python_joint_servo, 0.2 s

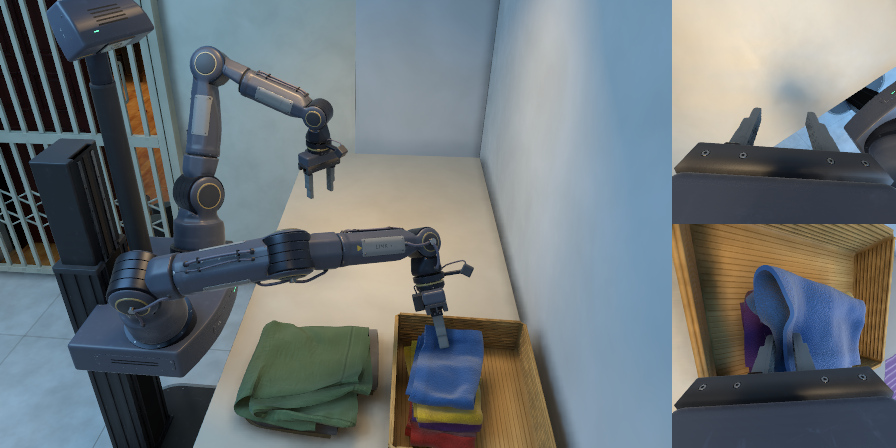R joints -7 77 29 38 -82 82 31, 713 -143 97, 26 -48 -84, 1 -87 50, 22. L joints 47 8 48 107 -27 71 -34, 383 292 232, 0 0 -100, -70 -71 0, 60. Torso joints 484. Base. Camera 591 -1095 973, -10 85 -52, 99 11 -1
right.servo_j([-0.123, 1.340, 0.500, 0.656, -1.424, 1.430, 0.542])
right.gripper.move(0.022)
left.servo_j([0.818, 0.133, 0.838, 1.862, -0.473, 1.233, -0.592])
left.gripper.move(0.060)
torso.move(0.484)
base.move(0.000, 0.000, 0.000)

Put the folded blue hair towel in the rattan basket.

right.servo_j([-0.122, 1.336, 0.497, 0.666, -1.427, 1.423, 0.553])
right.gripper.move(0.012)
